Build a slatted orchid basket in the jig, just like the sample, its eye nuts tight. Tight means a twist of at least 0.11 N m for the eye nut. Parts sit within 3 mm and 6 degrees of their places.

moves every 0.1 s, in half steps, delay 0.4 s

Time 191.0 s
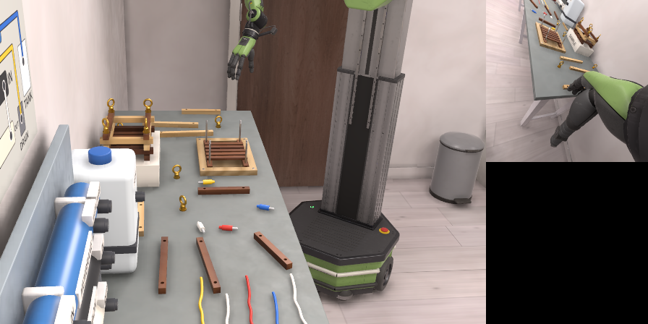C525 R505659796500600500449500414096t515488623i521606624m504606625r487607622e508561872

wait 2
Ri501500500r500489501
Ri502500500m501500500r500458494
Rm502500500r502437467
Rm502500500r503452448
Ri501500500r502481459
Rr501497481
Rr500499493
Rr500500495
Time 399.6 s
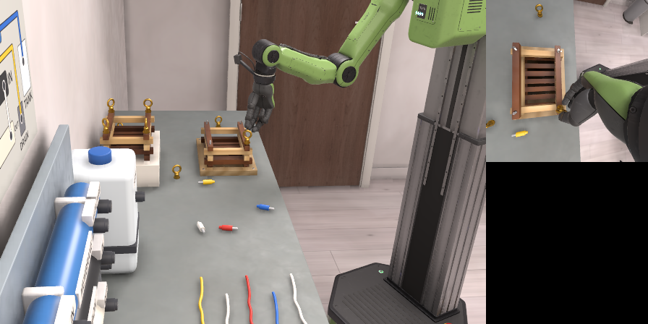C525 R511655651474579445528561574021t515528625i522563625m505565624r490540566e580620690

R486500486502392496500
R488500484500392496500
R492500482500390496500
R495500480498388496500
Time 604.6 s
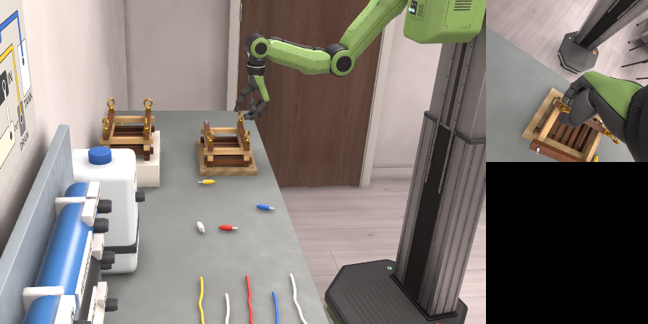C525 R505658688441580490580560509024t515527625i523566626m506566625r490540566e580617709

Rt501512500m498492501
Ri498493500m498491500
Rt501510499i499493500m499491499
Rt501513497m500490498
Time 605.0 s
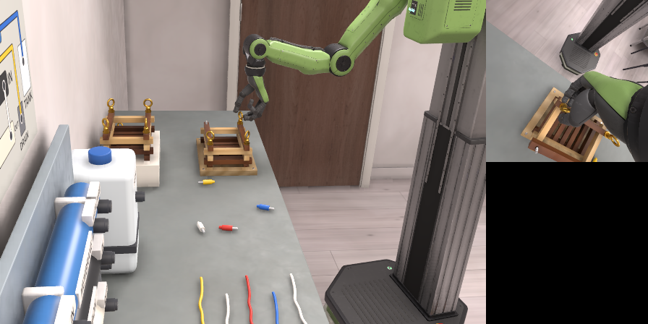C525 R505659688441580489579560511023t515527625i523566626m506566625r490540566e580617709

Rt501516495i500494499m501489497
Rt500515495i500493498m501489496
Rt498514495
hold
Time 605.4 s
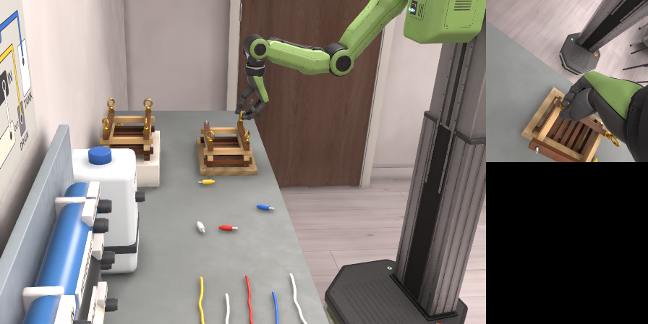C525 R505659689441580490579560511008t516535626i521558626m503558627r490540566e580617709

hold
R497500497500520500500
R499500494498542500500
R498500492498572499500
R495500489500598498500
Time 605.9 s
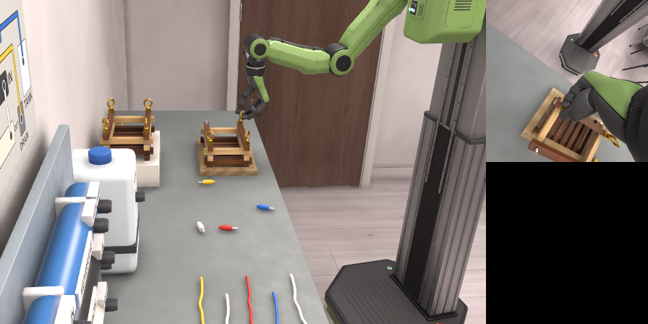C525 R505659689441580490580559511007t516535626i521556627m503557628r490540566e580617709

R493500487499610496500
R489500490501614498500
R488502493501614498500
R486502493503616497500
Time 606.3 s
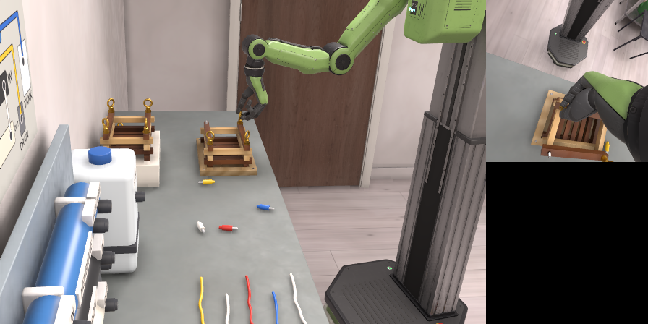C525 R506659688443581512579558480007t515535626i521556626m503557628r490540566e579616707

R483502498504616499500
R484502500504618499500
R484502504502618501500
R486502510503618503500
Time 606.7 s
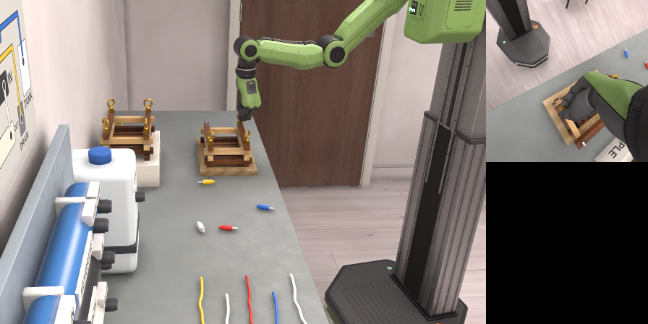C525 R506659687472582550540557428006t516535625i521556626m503557628r490540566e573609704

R487502513501620504500
R489500515501620504500
R492500516502620500500
R494502518503616497500
